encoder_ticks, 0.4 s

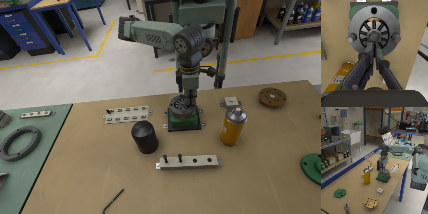R joints 69 113 -67 120 -58 97 -44, 591 -10 121, 0 0 -100, -98 -20 0, 3. Torso joints 553. Base. Camera 1030 45 600, -61 -26 -75, -22 96 -15
2834,3337,1286,3409,1383,3147,1546,3,553,0,0,2048

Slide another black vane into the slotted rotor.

2834,3335,1282,3412,1380,3145,1547,0,553,0,0,2048
